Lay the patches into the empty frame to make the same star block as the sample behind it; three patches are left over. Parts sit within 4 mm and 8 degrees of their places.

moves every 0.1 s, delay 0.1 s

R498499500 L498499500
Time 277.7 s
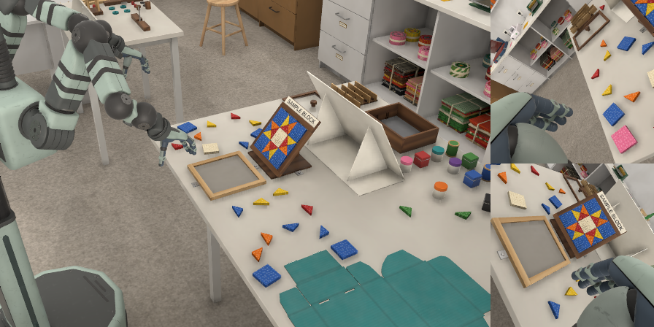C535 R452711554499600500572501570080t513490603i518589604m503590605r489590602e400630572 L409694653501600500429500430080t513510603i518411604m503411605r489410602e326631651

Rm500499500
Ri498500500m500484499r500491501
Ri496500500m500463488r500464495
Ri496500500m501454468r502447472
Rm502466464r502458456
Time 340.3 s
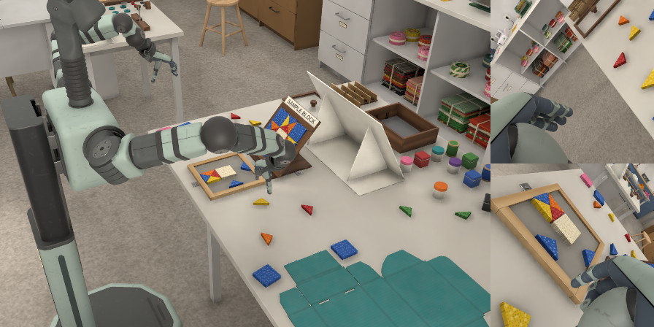C535 R519754576499600499455501589048t513498605i513580606m505536562r492534556e486669516 L425720703500600500422500438080t513510603i518411604m503411605r489410602e342676686

R538500459499517500500
R537499459500527500500
R537498459500533499500
R537498459500536499500
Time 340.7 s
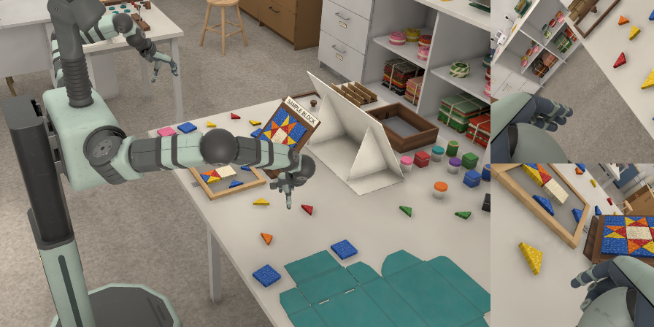C535 R537754557499600498488501599048t513498605i513580606m505536562r492534556e485674505 L425720703500600500422500438080t513510603i518411604m503411605r489410602e342676686

R536499461501536499500
R535499462500537499500
R535499462500537500500
R535498462500536500500
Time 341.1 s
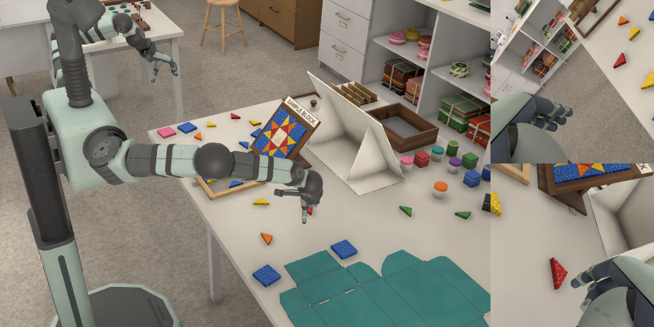C535 R553754540498600499542501591048t513498605i513580606m505536562r492534556e483677497 L425720703500600500422500438080t513510603i518411604m503411605r489410602e342676686

R535499461500535499500
R534498463500533499500
R531499466500528499500
R525499473500521499500
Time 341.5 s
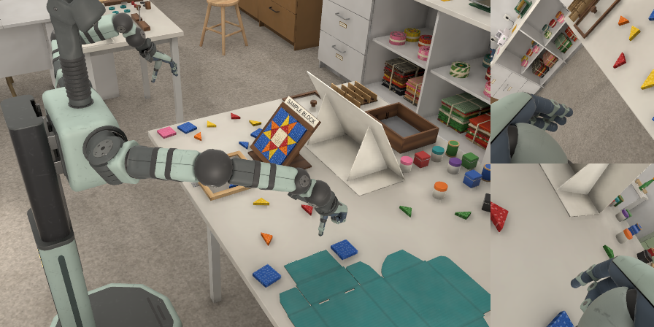C535 R566754526498600500576501565048t513498605i513580606m505536562r492534556e483679496 L425720703500600500422500438080t513510603i518411604m503411605r489410602e342676686

R518499479500515499500
R511499487500509500500
hold
R500499499
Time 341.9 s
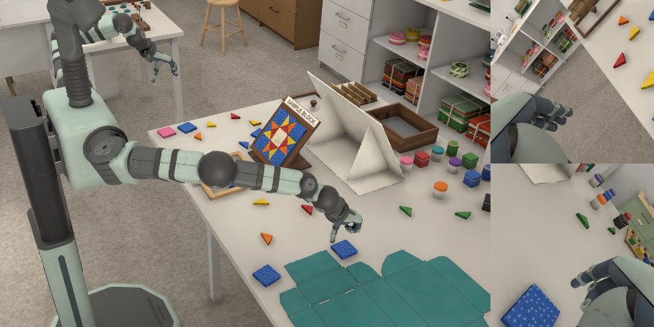C535 R573754519499600500587501549048t513498605i513580606m505536562r492534556e485683499 L425720703500600500422500438080t513510603i518411604m503411605r489410602e342676686

hold
hold
R500508501
R501517502
R501524502500501499500
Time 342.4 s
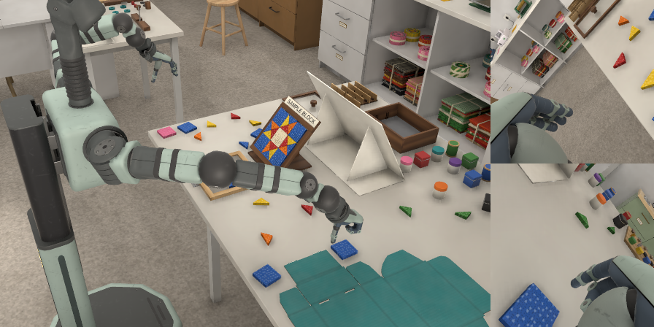C535 R573756519499600500587501549048t513498605i513580606m505536562r492534556e486686501 L425720703500600500422500438080t513510603i518411604m503411605r489410602e342676686

R501524502i500499500
R500521501t500504500i500496500
R500516501t500507500i500493500
R499509500t500510500i500491500
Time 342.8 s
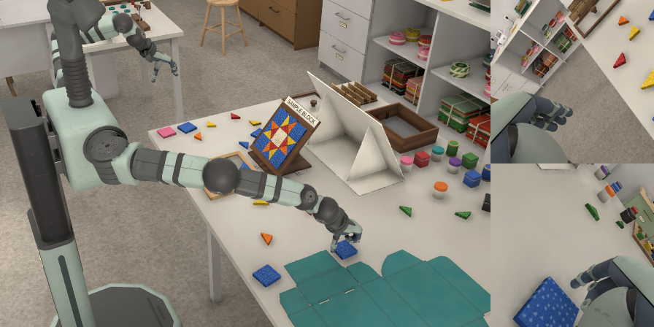C535 R574766520500600500587500549044t513500605i513577606m505536562r492534556e487692503 L425720703500600500422500438080t513510603i518411604m503411605r489410602e342676686

R498503500t500499500i500499500
Rt500504500i500496500m500500498r500500498
Ri500496500m500500497
R499499499r500500497
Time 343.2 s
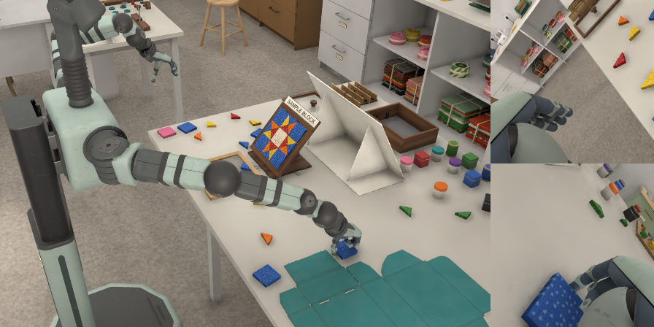C535 R574768520500600500587500549036t513505605i513572606m505536561r492534554e487692503 L425720703500600500422500438080t513510603i518411604m503411605r489410602e342676686

Rt500504500i500495500m500500497
R499497500r500500498
R499487500m500500497r500500498
R497476501
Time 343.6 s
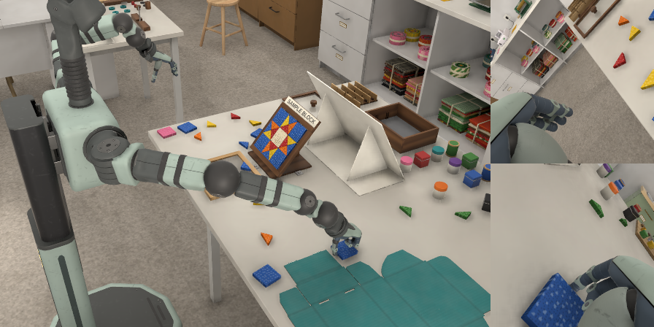C535 R574767520500600500587500549035t512506605i513571606m505536558r492534552e487692503 L425720703500600500422500438080t513510603i518411604m503411605r489410602e342676686

R487470508r500501498e493475486
R476471516m500501499e490473480
R466480525499500500500
R459490530
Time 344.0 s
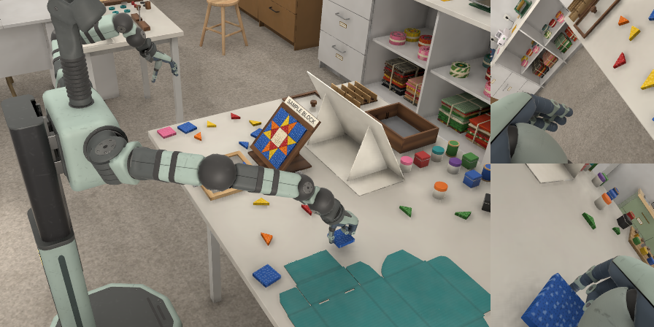C535 R568756524500600500588500548035t512506605i513571606m505537556r492535550e483680494 L425720703500600500422500438080t513510603i518411604m503411605r489410602e342676686

R456496532
R455499532
R456500532500501500500
R456500532
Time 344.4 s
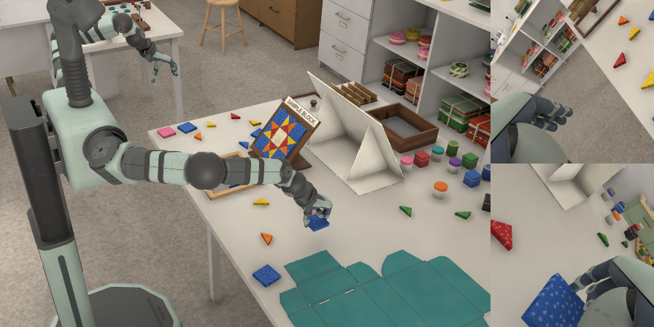C535 R550755538500600499588500548036t512506605i513571606m505537555r492535549e478675488 L425720703500600500422500438080t513510603i518411604m503411605r489410602e342676686

R456499533e499496500
R456499533
R456500532
R456500532500501500500
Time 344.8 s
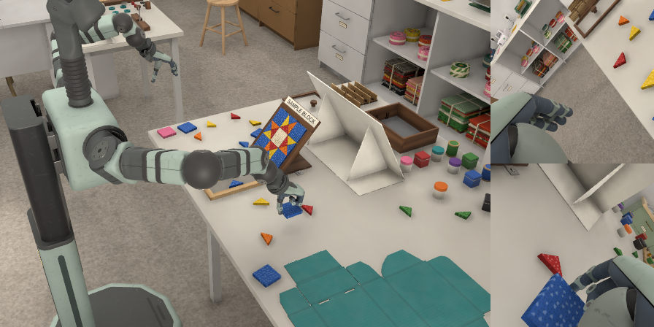C535 R532755552500600499588500547036t512506605i513571606m505537555r492535549e478673489 L425720703500600500422500438080t513510603i518411604m503411605r489410602e342676686

R456500533
R455500533
R456500532e509488535
R456499532501501501500e509488542
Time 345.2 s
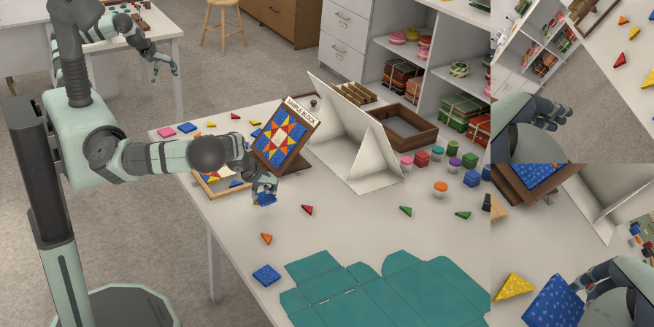C535 R513755566500600499589500546036t512506605i513571606m505537555r492535549e481667501 L425720703500600500422500438080t513510603i518411604m503411605r489410602e342676686

R456500533e507486551
R455500533e503485559
R455501532e498486564
R457501531e493489565
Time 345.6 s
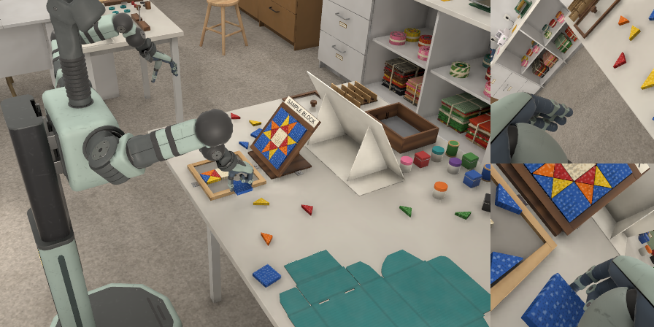C535 R495755580500600499589500545036t512506605i513571606m505537555r492535549e483661525 L425720703500600500422500438080t513510603i518411604m503411605r489410602e342676686

R462504527e490495560
R469508522e489501551
R482513512e495508533
R493516503e501513517
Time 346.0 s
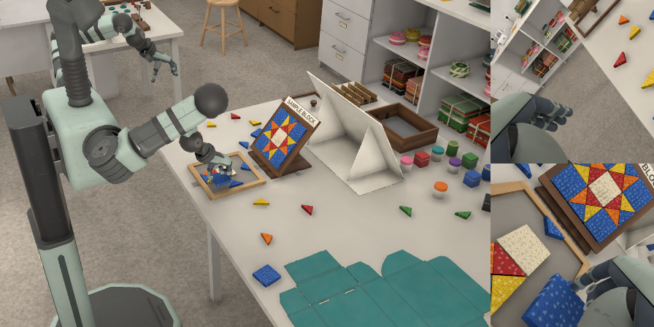C535 R481757591500600499589500545036t512506605i513571606m505537555r492535549e479659543 L425720704500600500422500438080t513510603i518411604m503411605r489410602e342676686

R500512498
hold
hold
hold
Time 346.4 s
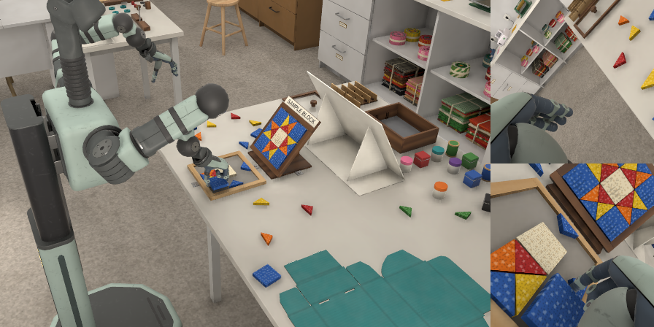C535 R480762592500600499590500545036t512506605i513571606m505537555r492535549e480663548 L425720703500600500422500438080t513510603i518411604m503411605r489410602e342676686

R499500499500501501500
R499502499
hold
R500502499
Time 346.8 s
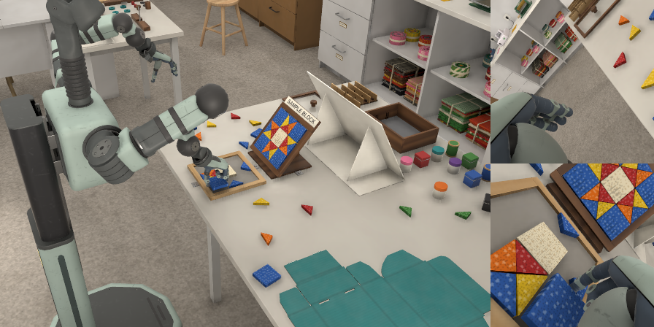C535 R480762592499600499590501544036t512506605i513571606m505537555r492535549e480663548 L425720704500600500422500438080t513510603i518411604m503411605r489410602e342676686

R500504499
R499505499
R499504499
hold
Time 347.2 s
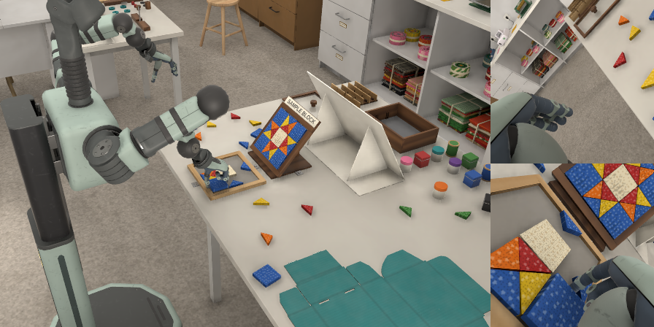C535 R480764592499600499590501544036t512506605i513571606m505537555r492535549e480665548 L425720704500600500422500438080t513510603i518411604m503411605r489410602e342676686

R499501498
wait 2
Rt500502500i500498500
Rt500499500i500499500
Ri500501500
Rt500499500
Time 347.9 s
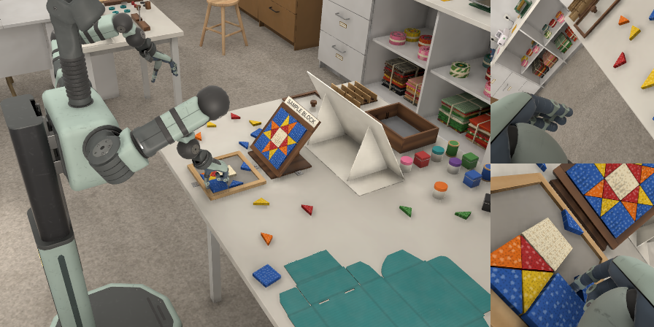C535 R480765592499600499590501544037t513505605i513572606m505537555r492535549e480665549 L425720704500600500422500438080t513510603i518411604m503411605r489410602e342676686

Rt500499500i500501500
Rt500498500i500501500
Rt500494500i500505500
Rt500493500i500504500
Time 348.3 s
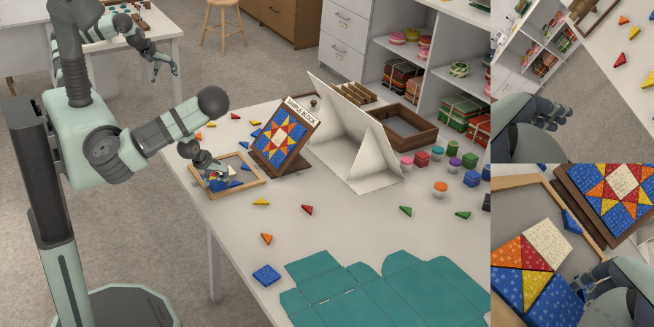C535 R480765592499600499590501544038t513505605i512573606m505537555r492535549e480665549 L425720704500600500422500438080t513510603i518411604m503411605r489410602e342676686

Rt500494500
R500497499
R500487499
R501477496501501500500t500501500i500501500m500500501r500500501
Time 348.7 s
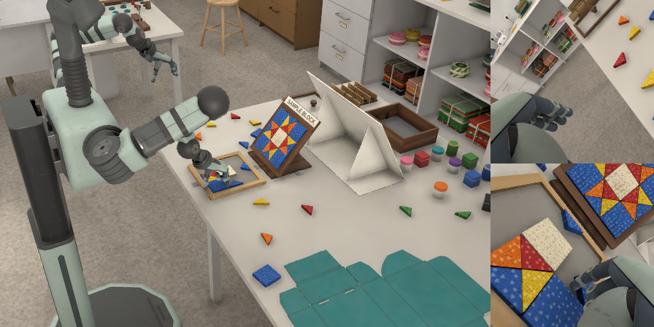C535 R480764592499600499590501544047t512498605i512577606m505537555r492535549e480665549 L425720704500600500422500438080t513510603i518411604m503411605r489410602e342676686

R510476482501504500500t500502500i500502500m500499504r500499503
R519481466500506500500t500500499i500499500m500499507r500499506
R526489456500508500500t500502500i500495500e508498447
R529496452500510500500t500505500i500492500e508506443
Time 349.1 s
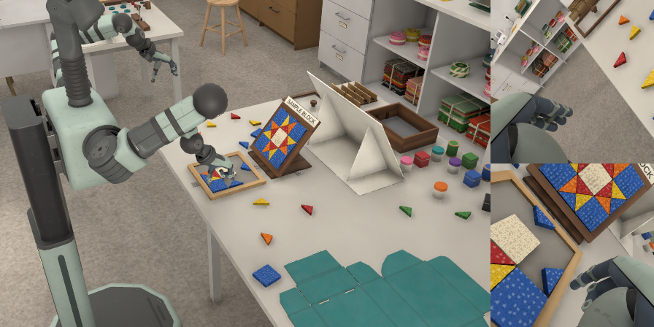C535 R487755580499600500593501536044t513499605i512576606m505536562r492534555e481658531 L425720704500600500422500438080t513510603i518411604m503411605r489410602e342676686

R530499451500511500500t500509500i500490500
R530499451500511500500t500511500i500491500
R529499451500511499500t500510500i500497500
R529499451500511499500t500501500i500499500
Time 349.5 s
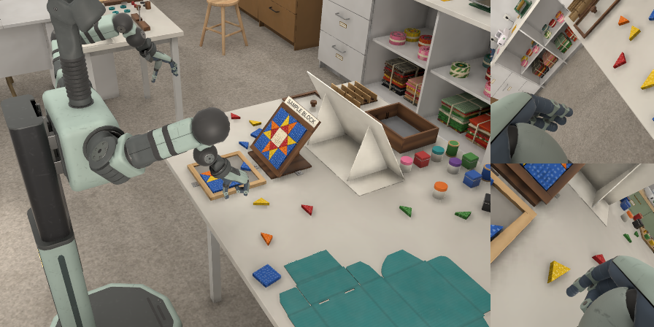C535 R499755560499600500598501521028t513510605i512566606m505536563r492534556e481662506 L425720703500600500422500438080t513510603i518411604m503411605r489410602e342676686

R529499451500511500500t500502500i500493499m500500499r500500499
R529499452500511500500t500499500i500498500m500501500r499500500e484522449
R527499456500510500500t500503500m500501500r500500501
R523499461499508500500i500499500m500500501r500500501
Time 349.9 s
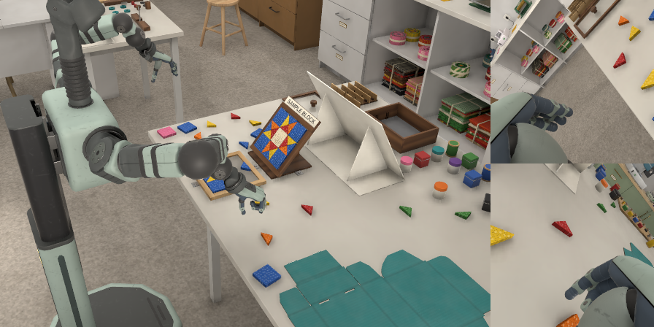C535 R511755540498600501600502506026t513511605i512563606m505537562r491534556e474671484 L425720703500600500422500438080t513510603i518411604m503411605r489410602e342676686

R517499470499505499500t501506499i501494499m500500498r500500498
R512499479500503499500t500502500i500501500m500499500r500500499
R506499488500502500500t500501500i500503500
Rm500500501r500500501
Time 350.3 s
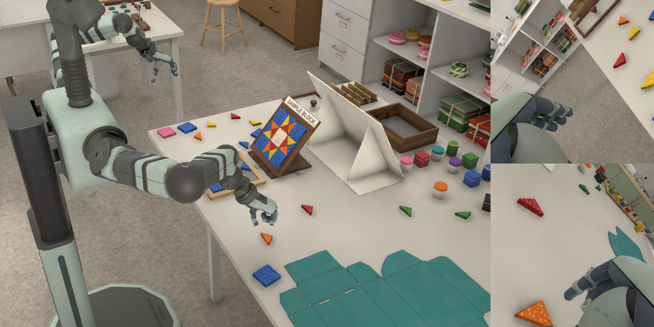C535 R517755531499600501600501501021t513515604i513562605m505536562r491534555e469675476 L425720703500600500422500438080t513510603i518411604m503411605r489410602e342676686

hold
hold
hold
R501508500
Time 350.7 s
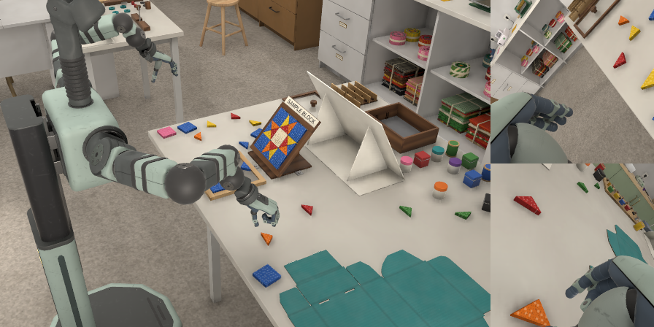C535 R517755531498600501600502500023t513515605i513564605m505537562r491534555e469676476 L425720703500600500422500438080t513510603i518411604m503411605r489410602e342676686

R503517500
R504523500
R504524500500500499500t500502500i500499500
R502521500t500506500i500495500
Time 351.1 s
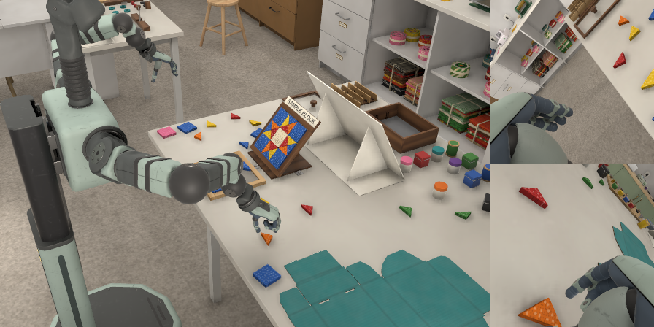C535 R518762531498600501600502500023t513515605i513564605m505537562r491534555e471677477 L425720703500600500422500438080t513510603i518411604m503411605r489410602e342676686

R499516500t500509500i500492500
R499509500i500490500
Ri500495500
R499500500t500500499i500499500
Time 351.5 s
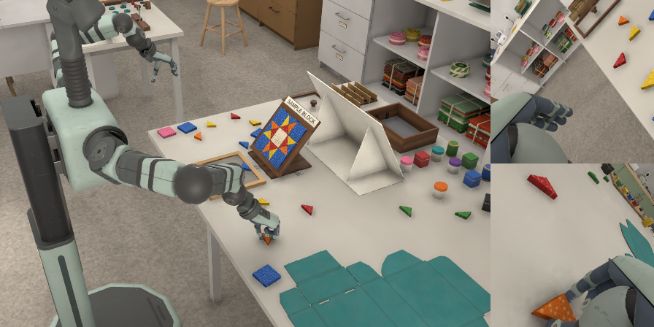C535 R519768531499600500600501500012t513522605i513556606m505537562r491534555e473679479 L425720703500600500422500438080t513510603i518411604m503411605r489410602e342676686

Rt500505499i500496499m500500499r500500499
R499500499i501495498m500500497r500500497
Rt501506499i501494499
R499498499m500500497r500500498
R499488499t500506499m500500497r500500498
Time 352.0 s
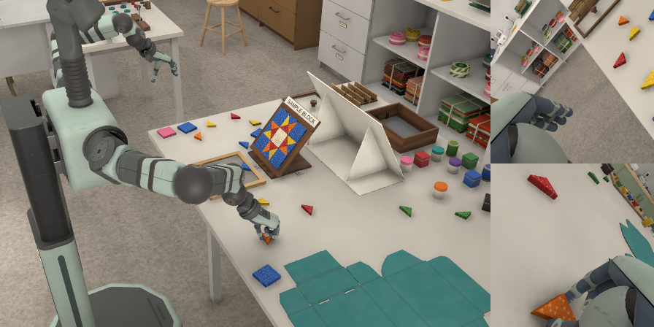C535 R519768531499600501600501501010t513523604i513555605m505537559r491534553e473679479 L425720703500600500422500438080t513510603i518411604m503411605r489410602e342676686

R498477501r500500498
R494470510m500500498
R489470522e507477519
R483479536500499500500m500500499r500501499e516473538
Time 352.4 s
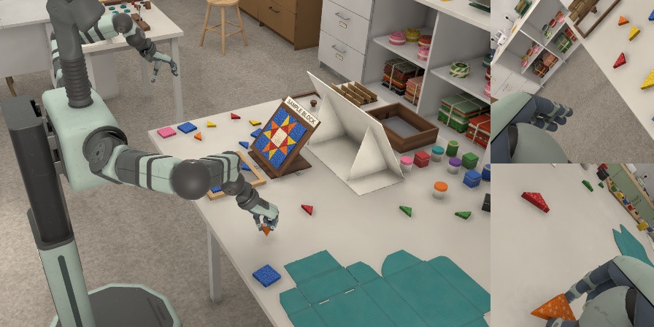C535 R517759534499600501600501500010t513523605i513556606m506537557r491534551e472675479 L425719703500600500422500438080t513510603i518411604m503411605r489410602e342676686

R478492546e522473554
R476499550500498500500e521477564
R475501550500498500500e516481568
R475500548500498500500e510486567
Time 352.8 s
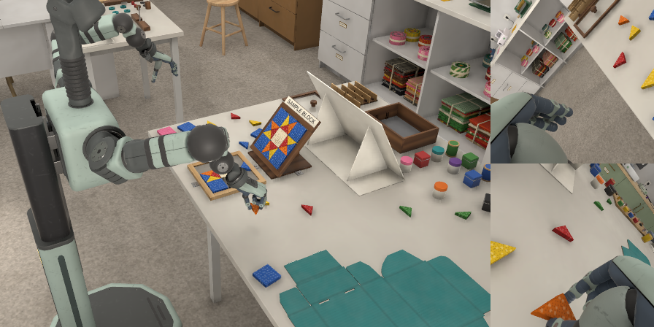C535 R509755553500600500600500502010t513523605i513556606m506537556r491535550e480665500 L425720704500600500422500438080t513510603i518411604m503411605r489410602e342676686

R475500548e505491566
R475500548500499500500e500494564
R476500549500499500500e492492564
R476500548501498500500e483490562
